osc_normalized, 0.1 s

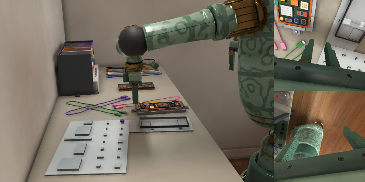R 379 -255 890, -1 0 -100, 0 -100 0, 110. L 472 315 839, 1 0 -100, -80 60 -1, 27. Base. Camera -504 1121 1285, 73 -61 -31, -65 -76 -3

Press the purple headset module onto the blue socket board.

[0.000, 0.000, 0.000, 0.000, 0.000, 0.000, -1.00, -0.020, 0.122, -0.027, 0.003, 0.003, -0.026, 0.51, 0.000, 0.000, 0.000]
